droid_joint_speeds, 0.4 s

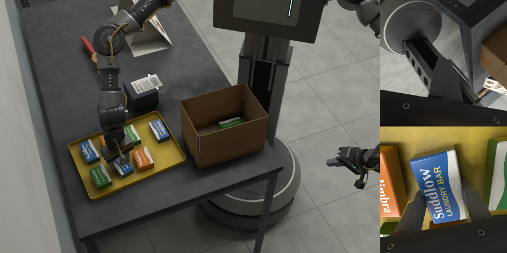R joints 73 36 -122 62 -49 4 70, 532 -421 25, -3 -4 -100, 80 -60 -1, 50. L joints 49 56 -82 85 -61 25 110, 367 319 83, -27 -64 -72, 7 -76 65, 0. Torso joints 874. Base. Camera 1387 128 1397, -61 -19 -77, -28 96 -2

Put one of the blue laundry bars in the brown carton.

[0.07, 0.05, 0.02, 0.12, -0.06, -0.03, 0.03, 0.62, 0.00, 0.00, 0.00, 0.00, 0.00, 0.00, 0.00, 1.00, 0.000, 0.000, 0.000, 0.000]
